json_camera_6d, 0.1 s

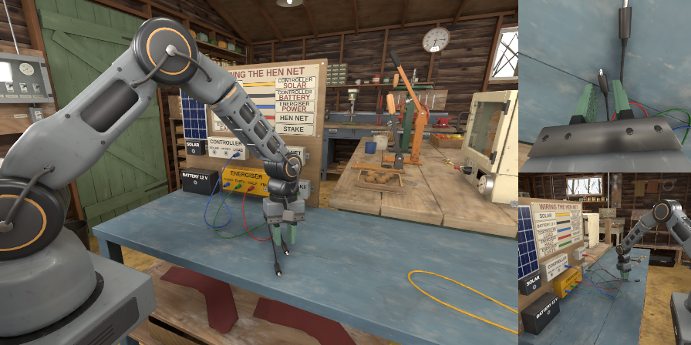R 64 168 636, 3 98 18, -98 7 -18, 27. Base. Camera 375, -1 -96 -28
{"arm": {"position": [0.064, 0.168, 0.636], "rotation": [0.188, 0.173, -0.967, -0.981, 0.067, -0.179], "gripper": 0.027}, "base": [0.000, 0.000, 0.000]}

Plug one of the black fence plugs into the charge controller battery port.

{"arm": {"position": [0.064, 0.181, 0.639], "rotation": [0.191, 0.196, -0.962, -0.981, 0.070, -0.180], "gripper": 0.027}, "base": [0.000, 0.000, 0.000]}
